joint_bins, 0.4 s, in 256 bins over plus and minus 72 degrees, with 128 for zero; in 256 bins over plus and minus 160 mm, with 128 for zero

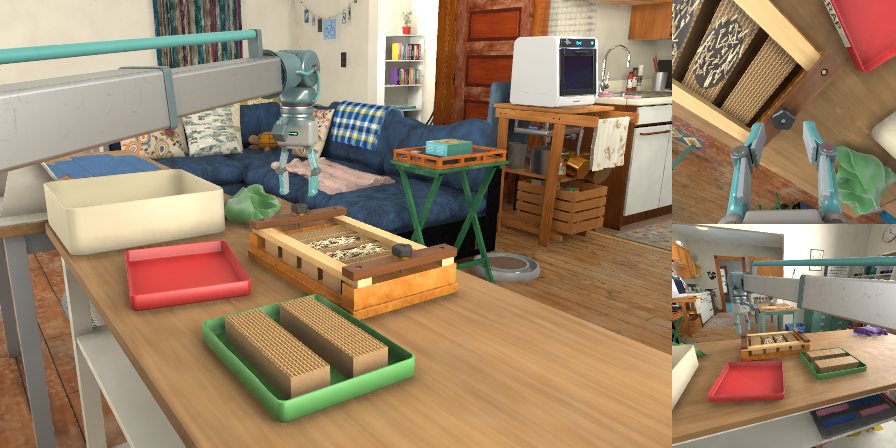R joints -30 95 266 262 0 -94 167, 904 491 932, 0 0 -100, -68 74 0, 46. Torso joints 591. Camera 332 -503 1179, 53 80 -27, 83 -55 0

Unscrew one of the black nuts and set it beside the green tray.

128 126 128 128 128 130 128 123 128
